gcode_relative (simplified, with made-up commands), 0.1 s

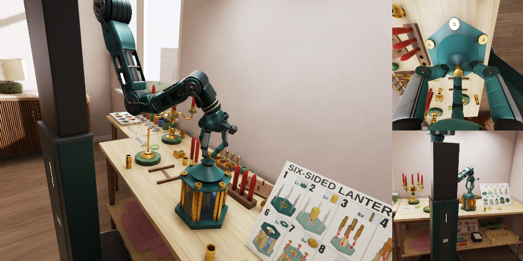R 193 -419 243, -1 1 -100, -72 70 2, 17, tips 0 -16 151, 15 9 152, -14 8 152. Base. Camera -328 -796 544, 72 61 -33, 67 -74 9

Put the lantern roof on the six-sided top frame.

G91 G1 X0.0 Y0.0 Z0.0 A0.0 B0.0 C0.0 S13.9
M100 (thumb) 0.0 -23.6 13.4
M100 (index) 31.6 17.0 23.0
M100 (middle) -31.0 16.0 22.9
